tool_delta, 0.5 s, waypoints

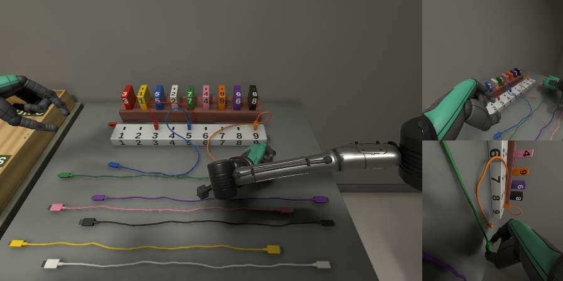R 165 483 302, 78 63 0, 0 1 100, 5, tips 15 32 125, 16 61 126, 7 44 66, -10 41 59, -21 41 53. L -309 280 296, 58 81 3, -31 26 -91, 12, tips 15 -28 124, 15 -66 125, 6 -44 75, -10 -40 66, -21 -39 60. Base. Head 0 44. Camera 519, 0 76 65, 100 0 0

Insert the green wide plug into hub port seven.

R497491506499502501495t501511497i501490497m500500499r500501499l500500499 L500500500500500500501t500500500i500500500m500500499r500500499l500500500 B500500500
